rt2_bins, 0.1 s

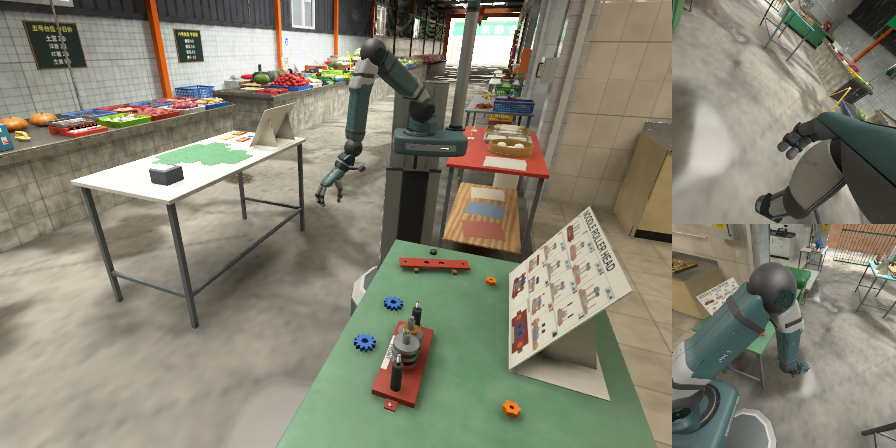R 340 -352 73, 0 1 -100, 59 -80 -1, 60, tips 15 9 124, 24 84 125, 6 84 125. Base. Camera 1731 -137 652, -89 -12 -44, -14 99 1

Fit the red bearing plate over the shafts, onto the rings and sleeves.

0 128 128 128 128 128 128 96 128 128 128 128 128 128 128 128 128 141 128 141
